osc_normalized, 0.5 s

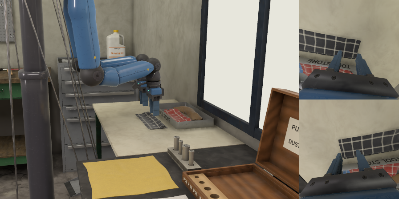R 418 -77 878, 5 0 -100, 0 100 0, 44. L 418 115 878, 5 0 -100, 0 100 0, 44. Base. Camera -31 -1522 1289, 27 93 -23, 96 -28 1

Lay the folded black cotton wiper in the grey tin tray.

[0.027, -0.001, -0.105, -0.013, 0.044, 0.002, 0.00, 0.020, 0.006, -0.101, 0.010, 0.037, 0.001, 0.00, 0.000, 0.000, 0.000]
